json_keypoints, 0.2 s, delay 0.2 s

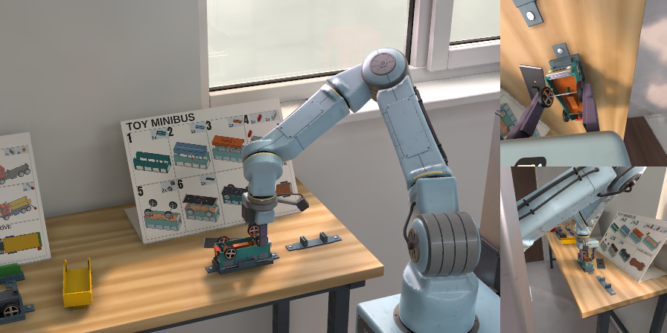R 290 -364 72, 0 0 -100, 1 100 0, 57. Camera 876 1131 1016, -32 -85 -43, -94 35 0
{"arm": {"points": [289.0, -363.5, 192.1, 289.0, -402.2, 72.2, 290.0, -325.2, 72.1]}}

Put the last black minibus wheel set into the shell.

{"arm": {"points": [288.7, -363.6, 181.5, 288.8, -399.8, 61.6, 289.7, -327.6, 61.5]}}
